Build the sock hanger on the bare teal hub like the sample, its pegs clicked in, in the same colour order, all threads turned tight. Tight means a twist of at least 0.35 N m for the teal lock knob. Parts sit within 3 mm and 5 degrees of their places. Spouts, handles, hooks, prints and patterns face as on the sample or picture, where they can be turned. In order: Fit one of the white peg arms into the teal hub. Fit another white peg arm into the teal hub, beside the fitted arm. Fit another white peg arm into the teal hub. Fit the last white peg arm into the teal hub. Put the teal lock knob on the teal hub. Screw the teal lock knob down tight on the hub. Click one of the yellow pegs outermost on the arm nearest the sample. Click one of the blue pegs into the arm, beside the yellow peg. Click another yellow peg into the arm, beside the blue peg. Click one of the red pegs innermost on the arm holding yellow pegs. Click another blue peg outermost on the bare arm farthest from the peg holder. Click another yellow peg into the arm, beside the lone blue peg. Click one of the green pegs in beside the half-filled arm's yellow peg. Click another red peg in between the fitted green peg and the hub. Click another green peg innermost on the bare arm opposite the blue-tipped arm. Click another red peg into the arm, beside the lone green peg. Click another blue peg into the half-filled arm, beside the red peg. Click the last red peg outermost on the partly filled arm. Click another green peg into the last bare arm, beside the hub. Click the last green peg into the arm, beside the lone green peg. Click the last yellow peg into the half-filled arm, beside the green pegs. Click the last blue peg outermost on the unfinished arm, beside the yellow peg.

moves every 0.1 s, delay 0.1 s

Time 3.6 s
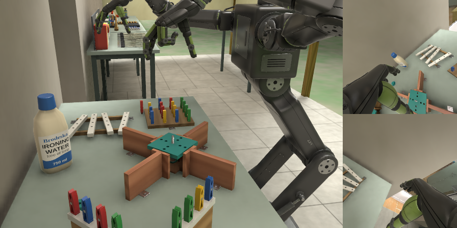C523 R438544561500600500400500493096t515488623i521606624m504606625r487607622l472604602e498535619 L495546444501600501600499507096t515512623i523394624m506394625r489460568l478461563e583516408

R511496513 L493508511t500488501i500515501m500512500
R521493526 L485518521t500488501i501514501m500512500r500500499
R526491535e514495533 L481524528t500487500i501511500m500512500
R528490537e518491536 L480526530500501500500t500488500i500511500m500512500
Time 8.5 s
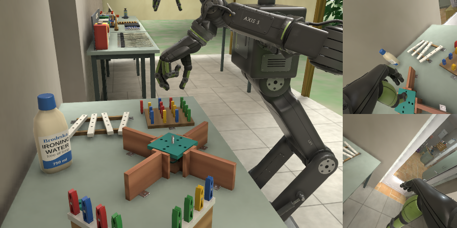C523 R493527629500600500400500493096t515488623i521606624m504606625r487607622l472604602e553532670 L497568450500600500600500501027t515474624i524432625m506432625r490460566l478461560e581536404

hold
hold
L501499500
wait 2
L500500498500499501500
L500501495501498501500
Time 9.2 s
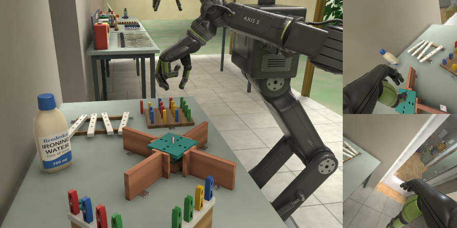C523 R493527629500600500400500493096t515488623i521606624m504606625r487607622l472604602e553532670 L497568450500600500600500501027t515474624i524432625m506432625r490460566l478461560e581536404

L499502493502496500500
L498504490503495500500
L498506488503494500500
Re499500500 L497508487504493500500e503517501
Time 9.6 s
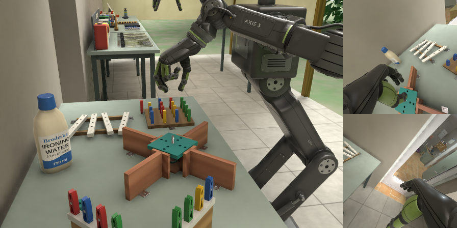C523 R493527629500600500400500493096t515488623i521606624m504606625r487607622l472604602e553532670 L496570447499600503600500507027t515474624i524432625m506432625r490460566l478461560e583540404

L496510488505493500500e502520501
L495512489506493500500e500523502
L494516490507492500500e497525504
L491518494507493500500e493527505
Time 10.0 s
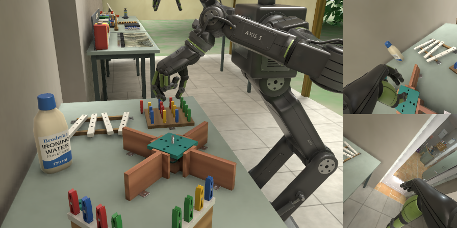C523 R493527629500600500400500493096t515488623i521606624m504606625r487607622l472604602e553532670 L494575442499599512598499518027t515474624i524432625m506432625r490460566l478461560e583550405

L488518499507494499500e490527505
L486520504507495499500e485528507
L483520510507497499500e482528508
L480520516506499498500e475527510
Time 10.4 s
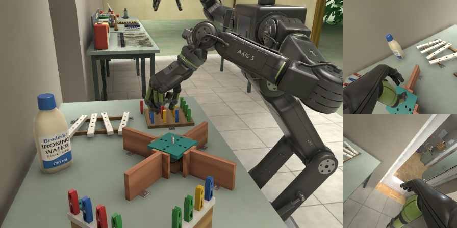C523 R493527629500600500400500493096t515488623i521606624m504606625r487607622l472604602e553532670 L488584443500597522596494526027t515474624i524432625m506432625r490460566l478461560e577563408

L478518522505500498500e471523511
L476515529504502499500e468520513
L474512534502503499500e464516514
L474509537501504499500e461511515
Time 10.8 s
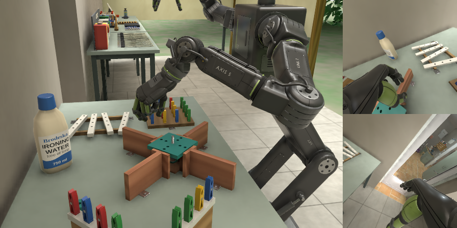C523 R493527629500600500400500493096t515488623i521606624m504606625r487607622l472604602e553532670 L478592454503596529597490524027t515474624i524432625m506432625r490460566l478461560e562572414

L475506539499505500500e461506516
L476502540497506500500e460501517
L478498539495507501500e461496518
L480496537494507502500e464493517
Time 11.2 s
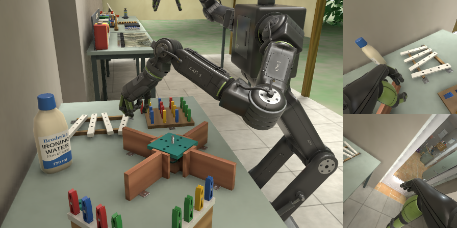C523 R493527629500600500400500493096t515488623i521606624m504606625r487607622l472604602e553532670 L468594469506596527598489517027t515474624i524432625m506432625r490460566l478461560e549573420

L482494535493506502500e466490517
L484493532493506502500e468488517
L487491527492505503500e473486515
L489491524492504503500e476485514
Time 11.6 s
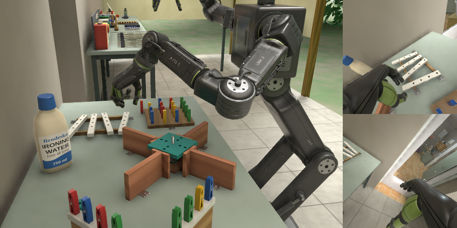C523 R493527629500600500400500493096t515488623i521606624m504606625r487607622l472604602e553532670 L459592486506599514599493507027t515474624i524432625m506432625r490460566l478461560e530567430

L490492519493504503500e480486513
L492493515494503503500e484488511
L494493511495502503500e488489508
L497495508496502502500e491491506
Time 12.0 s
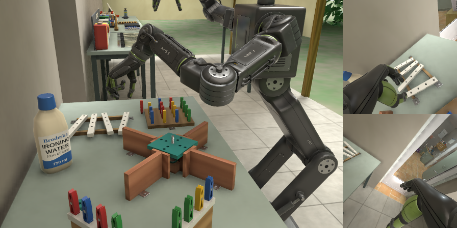C523 R493527629500600500400500493096t515488623i521606624m504606625r487607622l472604602e553532670 L454590493502600504600498503027t515474624i524432625m506432625r490460566l478461560e524562434

L499496504
L500498501499500501500
hold
L501499499
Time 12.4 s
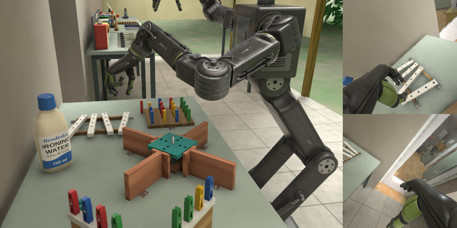C523 R493527629500600500400500493096t515488623i521606624m504606625r487607622l472604602e553532670 L453588496500600500600500502027t515474624i524432625m506432625r490460566l478461560e522560436

hold
hold
L501508499
L501522499
L502533499
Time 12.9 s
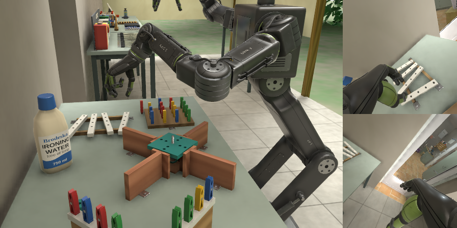C523 R493527629500600500400500493096t515488623i521606624m504606625r487607622l472604602e553532670 L453593496500600500600500502027t515474624i524432625m506432625r490460566l478461560e523562435

L502535499
L501531499
L501525499
L501516499
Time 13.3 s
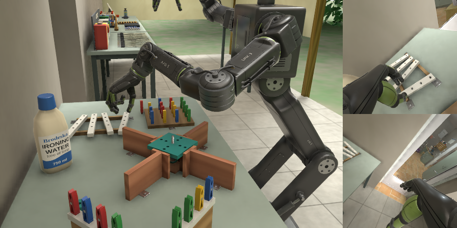C523 R493527629500600500400500493096t515488623i521606624m504606625r487607622l472604602e553532670 L453607496500600500600500502027t515474624i524432625m506432625r490460566l478461560e525569436

hold
L501500499
hold
hold
L502505499500501500500
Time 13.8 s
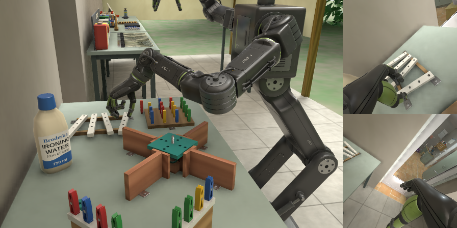C523 R493527629500600500400500493096t515488623i521606624m504606625r487607622l472604602e553532670 L453609496500600500600500502027t515474624i524432625m506432625r490460566l478461560e526570436

L502514499500502500500
L502517499
L502514499t500499500i500502500m500501500e502503500
L502509500t500495500i500505500m500505500
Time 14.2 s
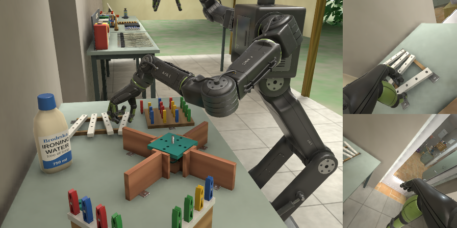C523 R493527629500600500400500493096t515488623i521606624m504606625r487607622l472604602e553532670 L454615496500600500600500500027t515474624i524432625m506432625r490460566l478461560e527572436

Lt500495500i500505500
Lt500495500i500506500m500505500
Lt500496500i500506500m500505500
Lt500499500i500501500m500501500
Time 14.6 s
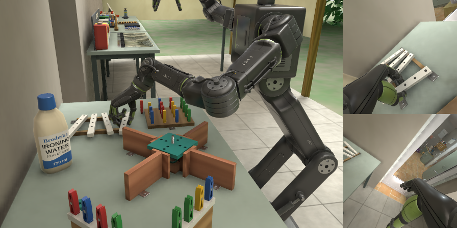C523 R493527629500600500400500493096t515488623i521606624m504606625r487607622l472604602e553532670 L454616496500600500600500500017t515470625i524438626m506438626r490460566l478461560e527572436

Lt500493498i499503499m500502499r500500499l501500499
Lt501487496i499505498m500504497r500500497l501500497
Lt502484495i499507498m500507497
L501492499t502486495i499507497r500500497l501500497
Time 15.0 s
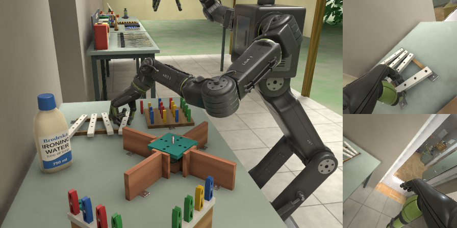C523 R493527629500600500400500493096t515488623i521606624m504606625r487607622l472604602e553532670 L454616496500600500600500500015t515468624i524438626m506438625r491460564l479461558e527572436

L501481499t502485495i498508497m500508497r500500497l501500497
L504474490500497500500
L509474475500491500500i499508498r499500497l500500498
L513478467501482500500r499500497l500500498
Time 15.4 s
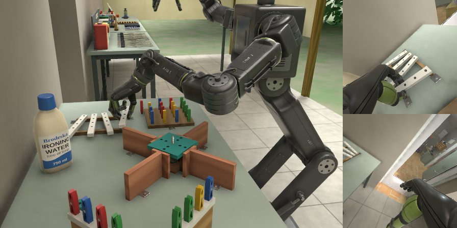C523 R493527629500600500400500493096t515488623i521606624m504606625r487607622l472604602e553532670 L455607491500600500600500506015t515468624i524438625m507438625r491460560l479461555e528568432

L513483467501474500500
L512485469500469500500r500499498l500499498e501495496
L512487470500467500500e498494499
L511488469500467500500
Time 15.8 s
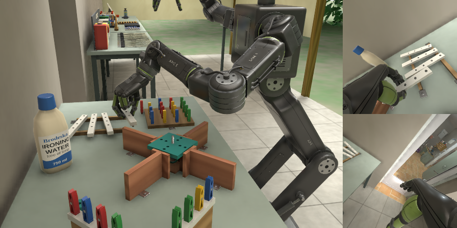C523 R493527629500600500400500493096t515488623i521606624m504606625r487607622l472604602e553532670 L460601477500600501588500548015t515468624i524438626m507438625r490460558l479460552e530566429

L512489468500468500500r500499499l500499499
L513491468500467499500
L512493468500468499500e497492499
L512494469500468500500r500499499l500499499e497475492
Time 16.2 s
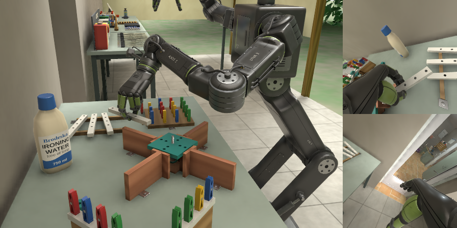C523 R493527629500600500400500493096t515488623i521606624m504606625r487607622l472604602e553532670 L465597465500600501560499580015t515468624i524438626m507438625r490459557l478459551e530566429

L512495468500468500500e497460488
L512495467500468500500e498457489
L513494467500468500500e500459491
L513494467500468500500e501465494
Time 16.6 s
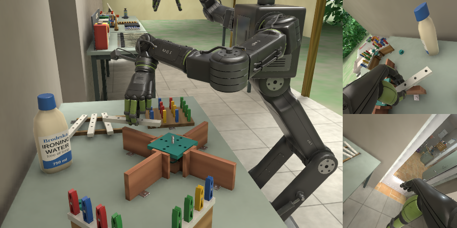C523 R493527629500600500400500493096t515488623i521606624m504606625r487607622l472604602e553532670 L470595451499600500515500599015t515468624i524438626m507438625r490458556l478458551e530552425

L513494467501467500500e502472496
Re502498500 L512495468501468500500e502477497
L512495468500469499500e502481499
L513495468500468499500e504483498
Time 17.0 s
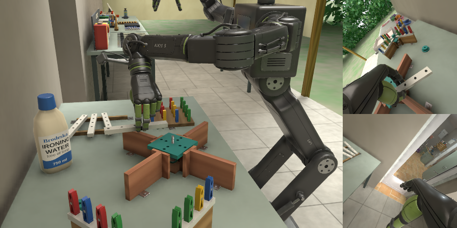C523 R493527629500600500400500493096t515488623i521606624m504606625r487607622l472604602e554532670 L475593435500600500461500592015t515468624i524438626m507438625r490458556l478458551e531537422

L513494468500468500500e504485498
L513495467500471500500e504486498
L514495466500476500500e508487496
L512501470500485500500e507492496
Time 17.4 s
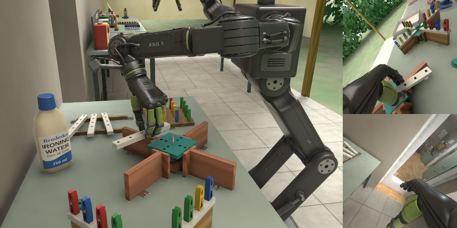C523 R493527629500600500400500493096t515488623i521606624m504606625r487607622l472604602e553532670 L480591420500600500425500566015t515468624i524438626m507438625r490458556l478458551e534530420

L508510479500494500500e504495498
L505511488e502497499
hold
hold
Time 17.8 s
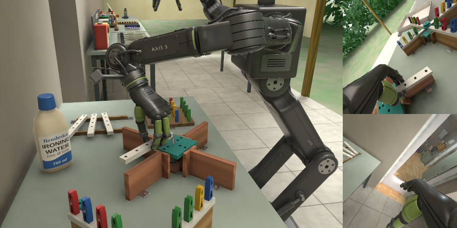C523 R493527629500600500400500493096t515488623i521606624m504606625r487607622l472604602e553532670 L483595414500600500422500562015t515468624i524438626m507438625r490458556l478458551e535529420

hold
hold
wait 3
L501499501
hold
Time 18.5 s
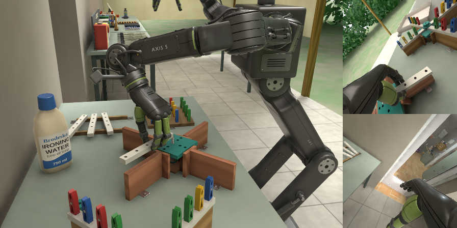C523 R493527629500600500400500493096t515488623i521606624m504606625r487607622l472604602e553532670 L483595414500600500422500562015t515468624i524438626m507438625r490458556l478458551e535529420

hold
L501500500
L501504499499500500500
L501506498497499499500
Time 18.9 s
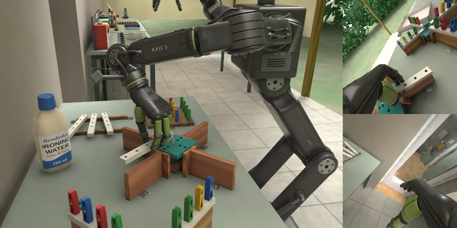C523 R493527629500600500400500493096t515488623i521606624m504606625r487607622l472604602e553532670 L483596414500600499422500562015t515468624i524438626m507438625r490458556l478458551e535529420

L501504498t502486496m499508497r499499500
hold
L501499500
hold
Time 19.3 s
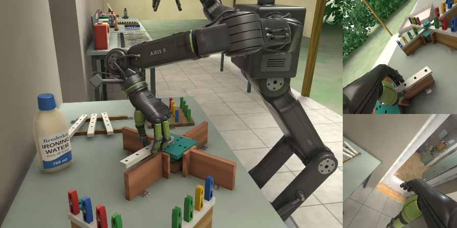C523 R493527629500600500400500493096t515488623i521606624m504606625r487607622l472604602e553532670 L483597414501600497421502562015t516469624i524438626m506439625r490457556l478458551e534530420

L501499500
L501500500500502501500
L501501500501503502500
L501501500
L501502499
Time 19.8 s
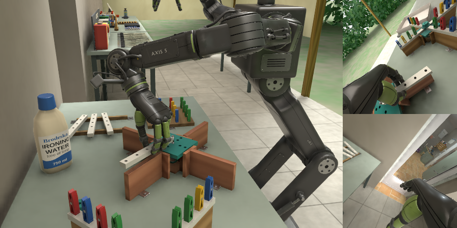C523 R493527629500600500400500493096t515488623i521606624m504606625r487607622l472604602e553532670 L483598414499600498423501564015t516469624i524438626m506439625r490457556l478458551e535530419

L501504500
L501505500
L501504500
L501503500
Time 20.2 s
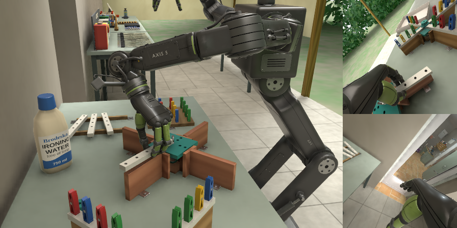C523 R493527629500600500400500493096t515488623i521606624m504606625r487607622l472604602e553532670 L483600414499600498423500564015t516469624i524438626m506439625r490457556l478458551e535531420

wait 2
L501499500
hold
Lt501489497i499506498m500505498
Lt500496499i500502499m500502499
Lt500501500i500499500m500499500
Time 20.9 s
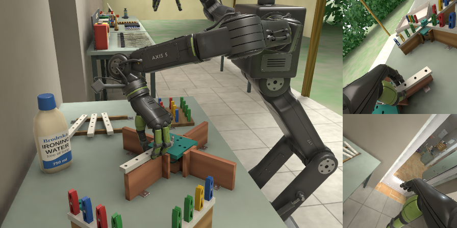C523 R493527629500600500400500493096t515488623i521606624m504606625r487607622l472604602e553532670 L483601414499600498423500564015t516469624i524438626m506439625r490457556l478458551e535531420

Lt500503500i500497500m500497500
Lt500505500i500495500m500495500
Lt500505500i500494500m500495500r500500503l500502504
Lt500502500i500497500r500501504l500501503
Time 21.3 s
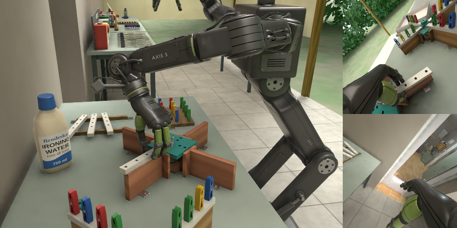C523 R493527629500600500400500493096t515488623i521606624m504606625r487607622l472604602e553532670 L483600414499600498423500564024t515473624i524434626m507434625r490457556l478458551e535531420

Lr500502507l501502505
L501498500i499500500l501501503
L501494500r500499503
L500488501r500500502l500500502
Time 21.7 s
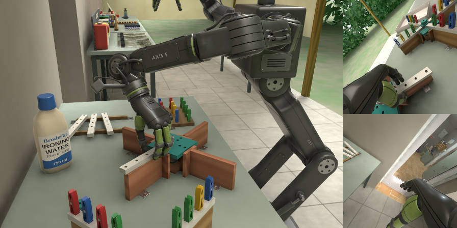C523 R493527629500600500400500493096t515488623i521606624m504606625r487607622l472604602e553532670 L483600414499600498423500564027t515474624i524432626m507432625r490459563l478461556e535531420

L494481508r500500502
L486477516500501500500r500501502l500500502
L479484523499509500500l501500502
L475495528500518500500
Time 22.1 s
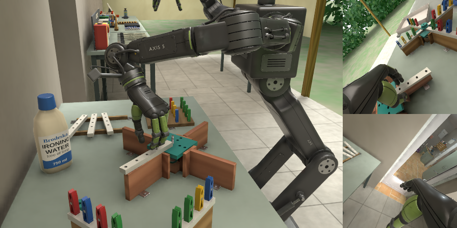C523 R493527629500600500400500493096t515488623i521606624m504606625r487607622l472604602e553532670 L478592418499600498424500565027t515474624i523432626m507432625r490459565l478461558e530528423

L474502528500525500500e483494516
L475503527500530500500
L476502527500532500500
L476502527500533500500
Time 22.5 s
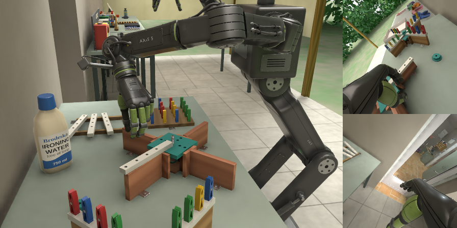C523 R493527629500600500400500493096t515488623i521606624m504606625r487607622l472604602e553532670 L466593431499600498456501590027t515474624i523432626m507432625r490459566l479461559e525526429

L475502527500533500500
L475502527500532500500
L475502527500532500500e494496508
L476503527501532500500e495496507
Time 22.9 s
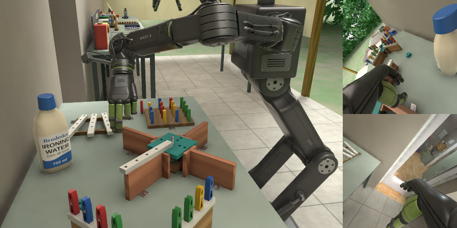C523 R493527629500600500400500493096t515488623i521606624m504606625r487607622l472604602e553532670 L455595443499600499504501600027t515474624i523432626m507432625r490459566l479461559e521525433

L475503527501533501500e495499506
R502499499 L475503527500533501500
L476504526500532500500
L476506526500532500500
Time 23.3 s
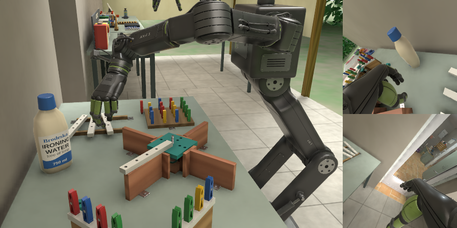C523 R493527629500600500400500493096t515488623i521606624m504606625r487607622l472604602e553532670 L444596456499600500552500585027t515474624i523432626m507432625r490459566l479461559e519526436

L476507526500532500500
L476507525500532501500e494505507
L476507525501532501500
L476507526501532500500
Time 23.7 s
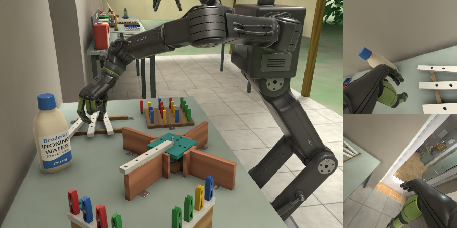C523 R493527629500600500400500493096t515488623i521606624m504606625r487607622l472604602e553532670 L434600466500600500583500555027t515474624i523432626m507432625r490459566l479461559e517528438

L476507525500532500500
L475508525500531501500
L475508526501526501500
L475510526501519500500
